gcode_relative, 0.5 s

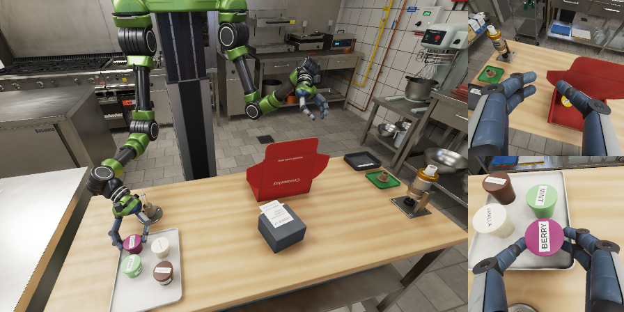R 678 -397 38, 73 -6 -68, -9 -100 0, 49, tips 0 -35 145, 12 33 147, -12 28 146. L 597 361 308, 82 1 -58, 0 -100 0, 30, tips 0 24 146, 12 -23 146, -12 -23 146. Base. Camera 1188 -241 672, -75 31 -58, 39 92 -1

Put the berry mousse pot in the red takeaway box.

T1 G91 G1 X0.1 Y0.5 Z26.8 A0.0 B0.0 C0.0 S31.5
T1 M100 (thumb) 0.0 8.2 -0.7
T1 M100 (index) 0.0 -5.2 -1.0
T1 M100 (middle) 0.0 -0.2 -0.8
T2 G91 G1 X0.0 Y0.0 Z0.0 A0.0 B0.0 C0.0 S30.0
